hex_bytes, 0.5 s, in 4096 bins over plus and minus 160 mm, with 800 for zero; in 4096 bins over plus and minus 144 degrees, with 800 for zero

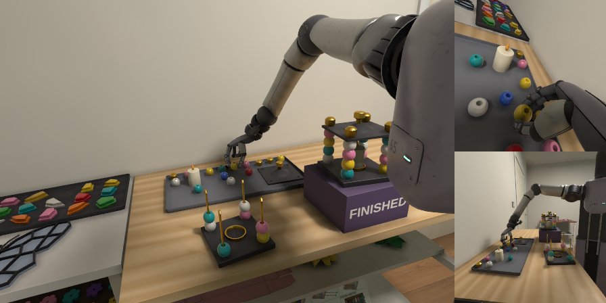R -6 374 840, -17 94 -29, -87 0 50, 22, tips 13 22 104, 20 58 105, 5 56 105, -8 34 54. Base. Camera 1239, -3 36 93, 100 9 0

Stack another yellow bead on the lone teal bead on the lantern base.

80780A7FD800807800EBF80381D7FC7FC7DA7F68007EE7FA8008017EE800800800
